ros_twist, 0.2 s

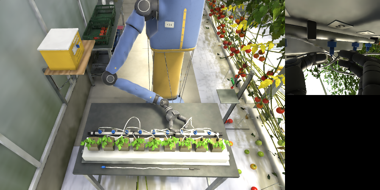R 741 34 860, 87 47 -14, -48 88 -1, 33, tips 0 -29 159, 15 27 160, -15 27 160. Base. Camera 1393 -216 2056, -64 -3 -77, -1 100 -4

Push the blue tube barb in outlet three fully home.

twist: {linear: {x: -0.067, y: -0.054, z: 0.014}, angular: {x: 0.00, y: 0.06, z: 0.01}}
gripper: {position: 0.036}
thumb: {thumb_x: 0.000, thumb_y: 0.015, thumb_z: 0.000}
index: {index_x: 0.000, index_y: -0.005, index_z: 0.002}
middle: {middle_x: 0.000, middle_y: -0.011, middle_z: 0.006}
cmd_vel: {linear: {x: 0.000, y: 0.000}, angular: {z: 0.00}}
